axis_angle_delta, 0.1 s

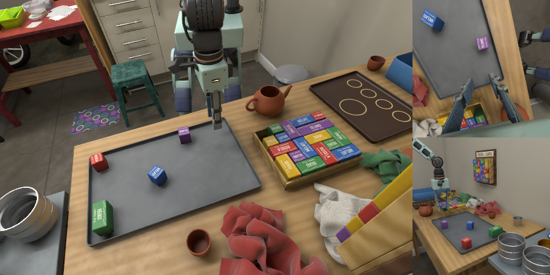R 517 46 906, 0 1 -100, -97 -26 0, 44. Camera 982 67 1352, -65 -7 -75, -2 100 -8

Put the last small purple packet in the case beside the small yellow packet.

position: -0.2 -5.1 -0.2; rotation: -0.31 0.03 -0.95 1.6
